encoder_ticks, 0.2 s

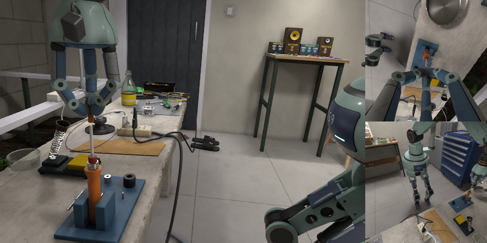R joints -27 45 77 -6 50 37, 514 268 227, 0 -1 -100, 99 -11 0, 4, tips 0 -11 146, 8 5 146, -8 4 146. Torso joints 236. Base. Camera 307 618 336, 16 -94 -31, -98 -19 6
1744,2558,2921,1975,2622,2470,4,0,-11,146,8,5,146,-8,4,146,236,0,0,2048

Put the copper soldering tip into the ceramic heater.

1744,2568,2912,1974,2627,2471,0,0,-6,144,4,1,144,-5,0,144,236,0,0,2048
